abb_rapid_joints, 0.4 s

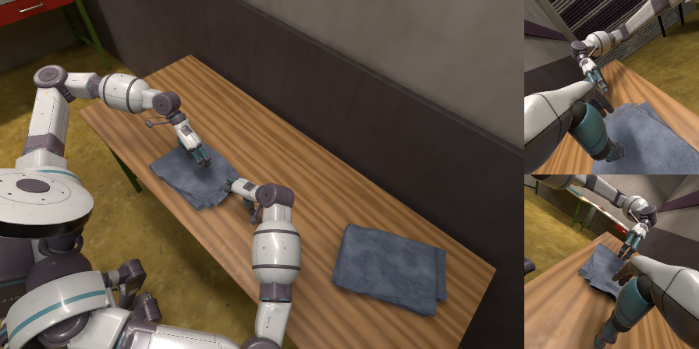R joints 116 45 -73 103 121 -68 -51, 670 -41 114, -4 18 -98, -23 95 19, 117, tips 21 -11 153, 30 127 154, 6 127 155. L joints -32 106 71 121 127 -48 -42, 605 206 134, 5 -20 -98, -23 95 -21, 72, tips 21 -12 153, 30 -104 155, 6 -104 154. Torso joints 278. Base. Camera 425 -530 1102, 32 46 -83, 85 -53 3
T_ROB_R: MoveAbsJ [115.9,45.5,-73.1,103.3,120.9,-68.3,-50.9], vmax, fine, tool0;
T_ROB_R: g_MoveTo 117.2;
T_ROB_R: Set_thumb [21.0,-10.6,152.7];
T_ROB_R: Set_index [29.6,127.4,154.3];
T_ROB_R: Set_middle [5.5,126.6,154.8];
T_ROB_L: MoveAbsJ [-32.1,106.1,71.0,121.4,126.6,-47.8,-42.5], vmax, fine, tool0;
T_ROB_L: g_MoveTo 72.0;
T_ROB_L: Set_thumb [21.3,-11.8,153.3];
T_ROB_L: Set_index [30.4,-104.2,154.7];
T_ROB_L: Set_middle [5.8,-104.2,154.2];
Set_torso [277.7];
Set_base [0.0,0.0,0.0];

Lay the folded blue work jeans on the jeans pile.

T_ROB_R: MoveAbsJ [118.5,41.8,-76.1,104.8,117.6,-65.6,-45.8], vmax, fine, tool0;
T_ROB_R: g_MoveTo 119.0;
T_ROB_R: Set_thumb [21.1,-14.0,152.2];
T_ROB_R: Set_index [29.5,129.5,153.7];
T_ROB_R: Set_middle [5.6,130.5,154.7];
T_ROB_L: MoveAbsJ [-31.3,100.1,70.9,120.4,127.8,-54.1,-47.4], vmax, fine, tool0;
T_ROB_L: g_MoveTo 72.3;
T_ROB_L: Set_thumb [21.4,-11.4,153.3];
T_ROB_L: Set_index [29.4,-104.2,154.7];
T_ROB_L: Set_middle [5.8,-104.6,154.2];
Set_torso [275.8];
